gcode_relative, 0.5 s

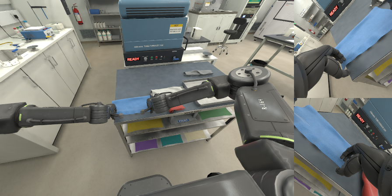R 492 -104 20, 6 1 -100, 100 5 6, 29, tips 12 19 104, 17 60 105, 4 60 105, -11 61 102, -23 62 92. L 489 109 20, 6 0 -100, -100 5 -6, 29, tips 12 -19 104, 17 -60 105, 3 -60 105, -11 -61 102, -23 -62 92. Base. Camera 133 -15 505, 68 -13 -72, -19 -98 0

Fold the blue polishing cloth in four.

T1 G91 G1 X-16.8 Y-0.1 Z26.1 A-0.1 B2.4 C-0.4 S39.9
T1 M100 (thumb) -0.2 -5.4 0.0
T1 M100 (index) 0.1 4.7 0.1
T1 M100 (middle) 0.0 4.4 0.1
T1 M100 (ring) 0.0 4.5 0.1
T1 M100 (little) 0.0 4.4 0.0
T2 G91 G1 X-15.6 Y0.0 Z26.5 A-0.1 B2.3 C0.6 S39.6
T2 M100 (thumb) -0.3 6.0 0.0
T2 M100 (index) 0.1 -5.1 0.0
T2 M100 (middle) 0.0 -4.3 0.0
T2 M100 (ring) 0.0 -4.6 0.1
T2 M100 (little) 0.1 -5.5 0.0
